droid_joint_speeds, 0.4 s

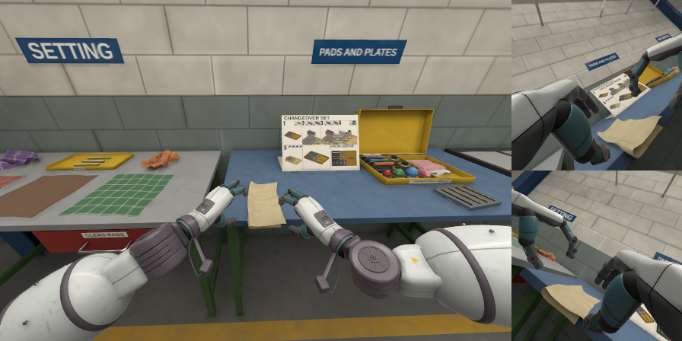R joints 126 63 -119 137 -30 -52 110, 671 -106 911, 69 32 -65, 58 29 76, 68, tips 21 14 153, 30 102 155, 5 102 155. L joints 62 49 -41 134 2 -40 52, 692 60 930, 67 -37 -64, -56 33 -76, 72, tips 21 -12 153, 30 -104 155, 5 -104 154. Torso joints 324. Base. Camera 257 0 1300, 88 0 -48, 0 -100 0

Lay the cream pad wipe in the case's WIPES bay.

[-0.43, -0.11, 0.04, -0.14, -0.89, -0.37, 0.34, 0.43, 0.000, 0.000, 0.000, 0.000, 0.000, 0.000, 0.000, 0.000, 0.000, -0.64, -0.40, 0.28, -0.06, -1.01, 0.42, 0.23, 0.40, 0.000, 0.000, 0.000, 0.000, 0.000, 0.000, 0.000, 0.000, 0.000, -0.001, 0.000, 0.000, 0.000]
